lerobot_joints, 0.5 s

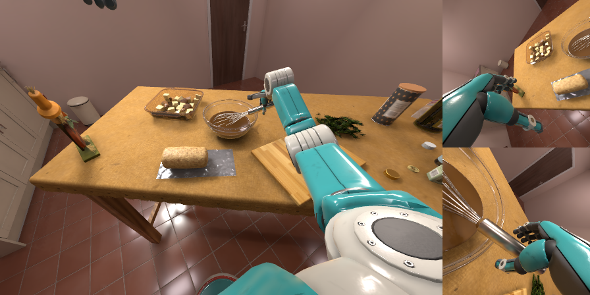R joints 57 43 -8 56 19 -70 13, 438 -432 118, 6 -13 -99, 83 -54 12, 46, tips 10 4 83, 14 59 83, 3 60 82, -8 59 80, -19 60 71. L joints 128 -14 -49 41 55 -115 47, 343 -55 405, 0 0 -100, -100 0 0, 63, tips 10 8 81, 14 -69 82, 3 -70 83, -8 -70 80, -19 -69 68. Torso joints 492. Camera 96 -45 405, 60 -36 -71, -52 -86 0
{"right_j1.pos": 56.6, "right_j2.pos": 43.5, "right_j3.pos": -8.2, "right_j4.pos": 55.7, "right_j5.pos": 19.4, "right_j6.pos": -70.0, "right_j7.pos": 12.6, "right_grip.pos": 72, "right_thumb_x.pos": 10.0, "right_thumb_y.pos": 4.0, "right_thumb_z.pos": 82.6, "right_index_x.pos": 13.9, "right_index_y.pos": 59.3, "right_index_z.pos": 83.0, "right_middle_x.pos": 2.7, "right_middle_y.pos": 59.9, "right_middle_z.pos": 82.4, "right_ring_x.pos": -8.2, "right_ring_y.pos": 58.8, "right_ring_z.pos": 80.4, "right_little_x.pos": -18.6, "right_little_y.pos": 60.0, "right_little_z.pos": 71.5, "left_j1.pos": 128.2, "left_j2.pos": -13.8, "left_j3.pos": -48.5, "left_j4.pos": 41.0, "left_j5.pos": 55.4, "left_j6.pos": -115.1, "left_j7.pos": 46.5, "left_grip.pos": 100, "left_thumb_x.pos": 9.9, "left_thumb_y.pos": 7.6, "left_thumb_z.pos": 81.3, "left_index_x.pos": 13.9, "left_index_y.pos": -69.4, "left_index_z.pos": 82.1, "left_middle_x.pos": 2.6, "left_middle_y.pos": -69.7, "left_middle_z.pos": 82.7, "left_ring_x.pos": -8.3, "left_ring_y.pos": -70.2, "left_ring_z.pos": 80.2, "left_little_x.pos": -18.6, "left_little_y.pos": -68.7, "left_little_z.pos": 67.6, "t1.pos": 492.1}

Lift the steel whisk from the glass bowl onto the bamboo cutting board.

{"right_j1.pos": 55.8, "right_j2.pos": 43.4, "right_j3.pos": -8.1, "right_j4.pos": 55.6, "right_j5.pos": 19.4, "right_j6.pos": -69.3, "right_j7.pos": 12.8, "right_grip.pos": 61, "right_thumb_x.pos": 10.3, "right_thumb_y.pos": 4.6, "right_thumb_z.pos": 82.3, "right_index_x.pos": 13.9, "right_index_y.pos": 57.9, "right_index_z.pos": 82.8, "right_middle_x.pos": 2.7, "right_middle_y.pos": 57.3, "right_middle_z.pos": 82.4, "right_ring_x.pos": -8.2, "right_ring_y.pos": 57.8, "right_ring_z.pos": 80.4, "right_little_x.pos": -17.6, "right_little_y.pos": 58.6, "right_little_z.pos": 72.5, "left_j1.pos": 128.1, "left_j2.pos": -13.7, "left_j3.pos": -48.5, "left_j4.pos": 41.1, "left_j5.pos": 55.4, "left_j6.pos": -115.1, "left_j7.pos": 46.5, "left_grip.pos": 100, "left_thumb_x.pos": 9.9, "left_thumb_y.pos": 7.6, "left_thumb_z.pos": 81.3, "left_index_x.pos": 13.9, "left_index_y.pos": -69.4, "left_index_z.pos": 82.1, "left_middle_x.pos": 2.6, "left_middle_y.pos": -69.7, "left_middle_z.pos": 82.7, "left_ring_x.pos": -8.3, "left_ring_y.pos": -70.2, "left_ring_z.pos": 80.2, "left_little_x.pos": -18.6, "left_little_y.pos": -68.7, "left_little_z.pos": 67.6, "t1.pos": 492.1}
